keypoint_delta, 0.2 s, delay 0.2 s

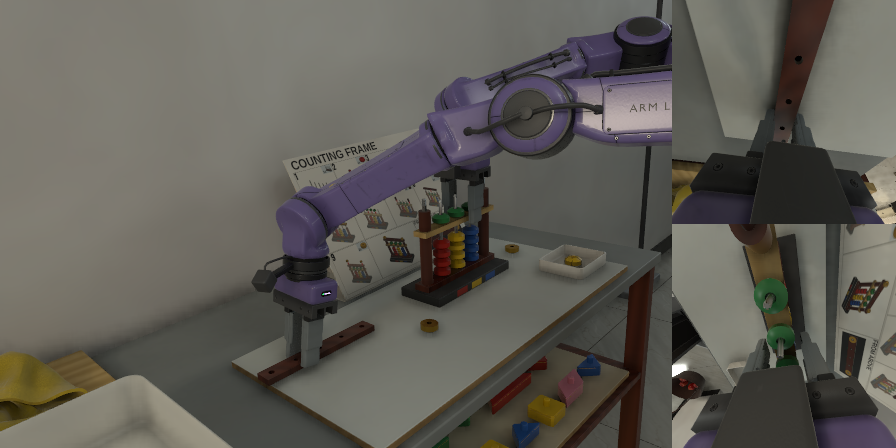R 217 320 1054, 0 100 0, -68 0 73, 46. L -87 436 774, -13 98 -11, 66 0 -75, 27. Base. Camera 466, -2 29 96, 100 8 0

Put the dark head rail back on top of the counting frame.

R504435503499501499499501499 L500405501482500520518500480 B500500500
